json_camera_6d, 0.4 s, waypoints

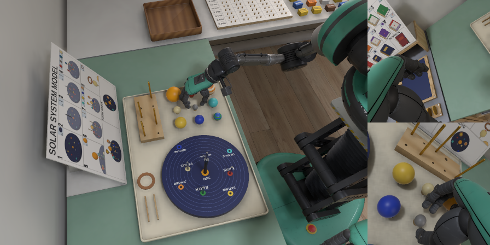R 42 -69 1078, 2 54 84, -100 6 -2, 34, tips 15 22 124, 23 71 126, 6 71 125, -10 40 66, -21 39 60. L 304 226 552, 1 54 84, 94 -30 18, 96, tips 15 12 123, 21 -106 124, 4 -106 125, -12 -107 122, -28 -104 102. Base. Camera 911, -2 -54 -84
{"right": {"position": [0.042, -0.069, 1.078], "rotation": [0.063, 0.840, -0.540, -0.998, 0.065, -0.016], "gripper": 0.034, "thumb": [0.015, 0.022, 0.124], "index": [0.023, 0.071, 0.126], "middle": [0.006, 0.071, 0.125], "ring": [-0.010, 0.040, 0.066], "little": [-0.021, 0.039, 0.060]}, "left": {"position": [0.304, 0.226, 0.552], "rotation": [-0.346, -0.787, 0.511, 0.938, -0.299, 0.175], "gripper": 0.096, "thumb": [0.015, 0.012, 0.123], "index": [0.021, -0.106, 0.124], "middle": [0.004, -0.106, 0.125], "ring": [-0.012, -0.107, 0.122], "little": [-0.028, -0.104, 0.102]}, "base": [0.000, 0.000, 0.000]}

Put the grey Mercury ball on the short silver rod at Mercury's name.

{"right": {"position": [0.042, -0.062, 1.090], "rotation": [0.063, 0.839, -0.540, -0.998, 0.064, -0.017], "gripper": 0.019, "thumb": [0.015, 0.030, 0.124], "index": [0.023, 0.061, 0.126], "middle": [0.006, 0.062, 0.125], "ring": [-0.010, 0.040, 0.066], "little": [-0.021, 0.039, 0.060]}, "left": {"position": [0.304, 0.226, 0.552], "rotation": [-0.346, -0.787, 0.511, 0.938, -0.299, 0.175], "gripper": 0.096, "thumb": [0.015, 0.012, 0.123], "index": [0.021, -0.106, 0.124], "middle": [0.004, -0.106, 0.125], "ring": [-0.012, -0.107, 0.122], "little": [-0.028, -0.104, 0.102]}, "base": [0.000, 0.000, 0.000]}
